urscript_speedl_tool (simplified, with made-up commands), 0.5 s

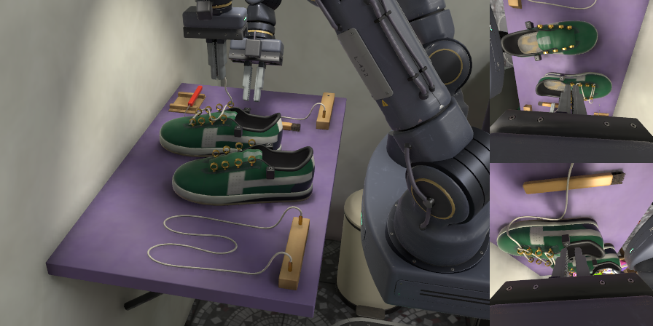R 14 534 1111, -11 84 -53, 97 -2 -24, 13. L -52 434 1009, 3 100 -3, -97 4 22, 2. Base. Camera 645, 0 54 84, 100 0 0

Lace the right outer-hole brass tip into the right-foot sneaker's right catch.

right: speedl(in_tool([0.006, -0.048, -0.128, -0.41, 0.06, 0.25]), a=5)
right: rq_move(225)
left: speedl(in_tool([-0.121, -0.027, 0.097, 0.33, -1.13, -0.11]), a=5)
left: rq_move(254)
set_base([0.000, 0.000, 0.000])
